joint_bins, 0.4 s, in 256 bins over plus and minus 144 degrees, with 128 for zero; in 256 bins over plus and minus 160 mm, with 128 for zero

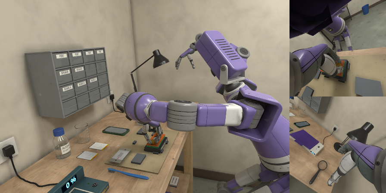R joints 64 126 -1 99 124 -78 7, 377 -424 313, 0 0 -100, 100 0 0, 96, tips 15 -12 123, 21 106 124, 4 106 125, -13 107 122. L joints 141 45 -107 81 136 -104 -114, 474 218 64, 0 0 -100, 87 49 0, 14, tips 20 -34 123, 24 -61 124, 6 -64 124, -10 -40 59. Torso joints 315. Base. Camera 248 986 497, 30 -92 -26, -96 -29 -8

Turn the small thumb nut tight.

128 128 128 128 128 128 128 255 128 128 128 128 128 128 128 128 128 128 128 128 129 123 127 127 124 122 113 0 127 122 125 128 130 128 128 133 126 128 127 126 128 128 128 128
